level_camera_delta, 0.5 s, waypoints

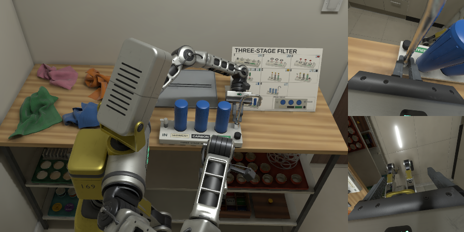R 122 825 530, 0 100 0, -1 0 -100, 110. L 290 1006 1037, -6 65 -75, -100 0 8, 15. Base. Camera 1938, 1 69 72, 100 -1 0

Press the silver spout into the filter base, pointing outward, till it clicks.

R500500500 L501495505500500501514 B501500500
